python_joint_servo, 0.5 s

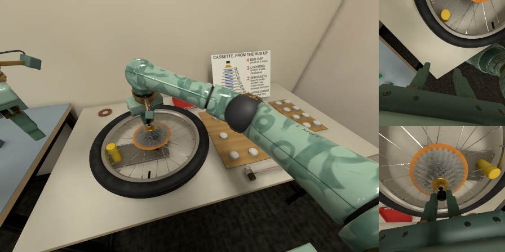R joints 88 0 -71 62 98 -108 -107, 604 35 187, 24 10 -97, -34 94 1, 19. L joints 120 53 -95 98 148 -125 39, 488 290 306, 0 1 -100, -77 -64 -1, 50. Torso joints 310. Base. Head -14 43. Camera 158 -20 545, 71 -18 -68, -25 -97 0
right.servo_j([1.544, -0.003, -1.241, 1.077, 1.709, -1.893, -1.874])
right.gripper.move(0.019)
left.servo_j([2.088, 0.918, -1.661, 1.713, 2.577, -2.175, 0.688])
left.gripper.move(0.050)
torso.move(0.310)
base.move(0.000, 0.000, 0.000)
head.move(-0.248, 0.751)

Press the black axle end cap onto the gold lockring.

right.servo_j([1.534, 0.009, -1.244, 1.100, 1.703, -1.888, -1.865])
right.gripper.move(0.010)
